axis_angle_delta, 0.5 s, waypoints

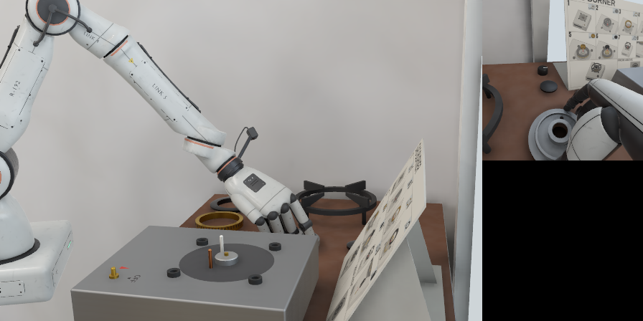R 694 18 20, 37 23 -90, 51 -86 0, 79, tips 23 -2 177, 22 134 178, 9 62 96, -14 57 86, -30 58 77. Base. Camera 456 -1240 514, 10 97 -24, 99 -11 -4

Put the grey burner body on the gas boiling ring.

position: 0.0 -0.1 3.4; rotation: -0.38 -0.12 -0.92 0.6; gripper: 6.5; thumb: 0.1 3.7 0.0; index: 0.2 -3.7 0.0; middle: 0.0 0.2 -0.6; ring: 0.0 0.2 -0.5; little: 0.0 0.1 -0.4
